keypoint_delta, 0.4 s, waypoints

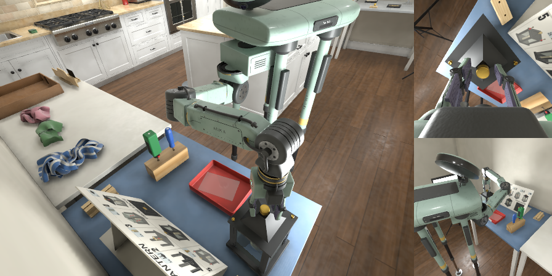R 116 524 298, 0 100 0, -100 0 -2, 48. Base. Camera 1505, -5 66 75, 100 7 0

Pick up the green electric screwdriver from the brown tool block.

R500488500505500500496500500 B500500500
